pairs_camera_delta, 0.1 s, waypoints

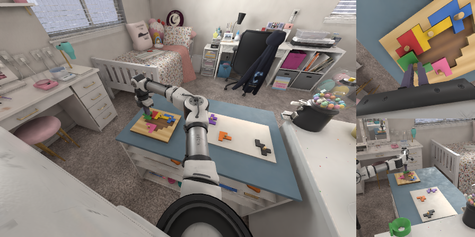R -203 -37 783, 1 70 71, 78 44 -44, 11. Base. Camera 594, 0 -71 -71

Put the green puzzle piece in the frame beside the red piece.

position x=+0 y=+11 z=+11 rotation rx=-0.2 ry=+0.5 rz=+0.5 grip=-11 | base forward=-1 left=+0 turn_left=+0.0
